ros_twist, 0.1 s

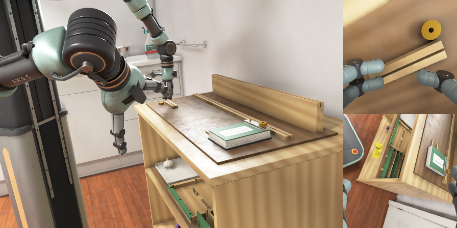R 298 -100 210, -11 71 -70, 35 69 64, 126, tips 0 -75 146, 12 74 147, -12 74 147. L 30 680 48, -3 -4 -100, -18 98 -3, 37, tips 0 28 129, 12 -26 130, -12 -26 130. Base. Camera 594 -640 390, -38 88 -28, 93 36 -10

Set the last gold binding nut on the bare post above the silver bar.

right_twist: {linear: {x: 0.000, y: 0.000, z: 0.000}, angular: {x: 0.00, y: 0.00, z: 0.00}}
right_gripper: {position: 0.126}
right_thumb: {thumb_x: 0.000, thumb_y: 0.000, thumb_z: 0.000}
right_index: {index_x: 0.000, index_y: 0.000, index_z: 0.000}
right_middle: {middle_x: 0.000, middle_y: 0.000, middle_z: 0.000}
left_twist: {linear: {x: -0.144, y: 0.072, z: -0.013}, angular: {x: 0.08, y: -0.04, z: 0.30}}
left_gripper: {position: 0.037}
left_thumb: {thumb_x: 0.000, thumb_y: 0.000, thumb_z: 0.000}
left_index: {index_x: 0.000, index_y: 0.000, index_z: 0.000}
left_middle: {middle_x: 0.000, middle_y: 0.000, middle_z: 0.000}
cmd_vel: {linear: {x: 0.000, y: 0.000}, angular: {z: 0.00}}
